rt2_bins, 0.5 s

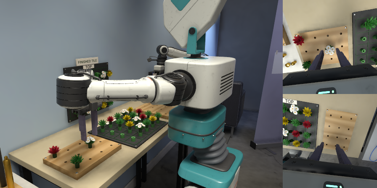R 409 -283 170, 1 0 -100, 10 -99 0, 53. L 401 312 85, 0 0 -100, 9 -100 0, 53. Base. Camera -281 837 489, 58 -77 -25, -80 -60 0

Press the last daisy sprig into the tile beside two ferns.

0 128 128 128 128 128 128 150 128 128 108 128 129 128 164 128 128 128
